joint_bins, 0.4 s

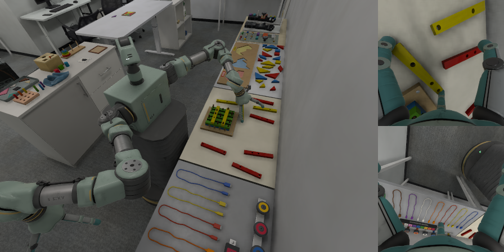R joints 105 24 66 111 26 126 -94, 165 -586 197, 0 0 -100, 0 100 0, 142, tips 0 -108 127, 96 55 129, -96 55 129. L joints 106 67 -118 119 -144 80 57, 514 393 31, 47 17 -87, 82 28 50, 142, tips 0 83 145, 82 -46 139, -81 -45 141. Torso joints 249. Base. Camera 621 -488 838, -36 55 -75, 87 49 -5

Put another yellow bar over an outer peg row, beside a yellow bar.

128 128 128 128 128 128 128 255 128 128 128 128 128 128 128 128 128 128 128 128 128 128 128 128 255 128 124 130 123 131 130 134 132 130 128 128 128 128
